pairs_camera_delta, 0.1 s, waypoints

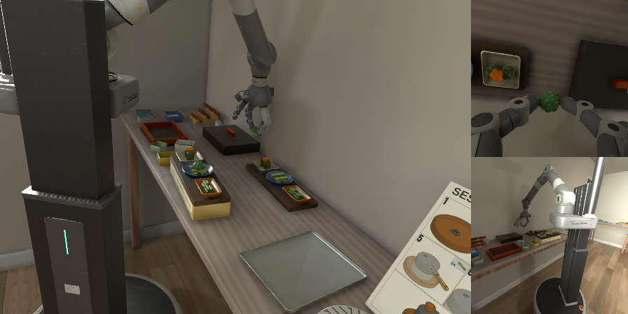R 80 -116 1353, -4 86 51, -50 -46 73, 32, tips 0 -28 176, 30 113 166, 0 27 177, -30 113 166. Base. Camera 580, 9 -91 -40

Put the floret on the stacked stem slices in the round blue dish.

position x=+22 y=+24 z=-42 rotation rx=+0.0 ry=-2.4 rz=-1.3 grip=-15 thumb thumb_x=+0 thumb_y=+2 thumb_z=+0 index index_x=+0 index_y=+0 index_z=+0 middle middle_x=+0 middle_y=-2 middle_z=-1 ring ring_x=+0 ring_y=+0 ring_z=+0 | base forward=+1 left=+0 turn_left=+0.0
